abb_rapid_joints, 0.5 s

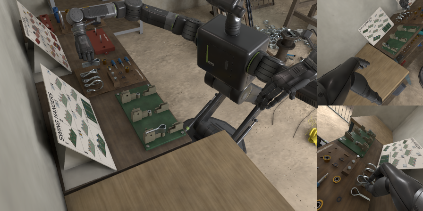R joints 121 62 -110 55 135 -90 -81, 533 -460 100, -1 0 -100, 27 96 0, 0, tips 15 37 124, 16 54 126, 7 45 65, -10 41 58, -22 41 52. L joints 128 81 -56 108 114 -108 11, 326 365 312, 0 0 -100, -87 49 0, 96, tips 15 12 123, 21 -106 124, 4 -106 125, -13 -107 122, -28 -104 102. Torso joints 172. Base. Camera 999 546 861, -48 -52 -71, -75 67 2
T_ROB_R: MoveAbsJ [121.1,61.7,-109.5,54.9,135.2,-89.5,-81.0], vmax, fine, tool0;
T_ROB_R: g_MoveTo 0.0;
T_ROB_R: Set_thumb [15.2,36.9,124.3];
T_ROB_R: Set_index [16.3,53.7,125.7];
T_ROB_R: Set_middle [6.5,44.6,64.6];
T_ROB_R: Set_ring [-9.9,41.4,57.7];
T_ROB_R: Set_little [-21.5,41.4,52.0];
T_ROB_L: MoveAbsJ [127.8,80.7,-55.5,108.3,114.5,-108.4,11.5], vmax, fine, tool0;
T_ROB_L: g_MoveTo 96.0;
T_ROB_L: Set_thumb [15.1,12.0,123.1];
T_ROB_L: Set_index [21.1,-105.7,124.2];
T_ROB_L: Set_middle [4.0,-106.2,125.3];
T_ROB_L: Set_ring [-12.5,-106.9,121.5];
T_ROB_L: Set_little [-28.1,-104.4,102.2];
Set_torso [172.0];
Set_base [0.0,0.0,0.0];

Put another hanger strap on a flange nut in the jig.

T_ROB_R: MoveAbsJ [126.7,61.5,-110.8,77.3,135.2,-77.3,-61.7], vmax, fine, tool0;
T_ROB_R: g_MoveTo 0.5;
T_ROB_R: Set_thumb [15.3,43.8,122.2];
T_ROB_R: Set_index [17.3,47.2,123.4];
T_ROB_R: Set_ring [-10.4,41.0,58.4];
T_ROB_R: Set_little [-20.6,40.7,52.5];
T_ROB_L: MoveAbsJ [127.6,80.8,-55.6,108.4,114.4,-108.2,11.4], vmax, fine, tool0;
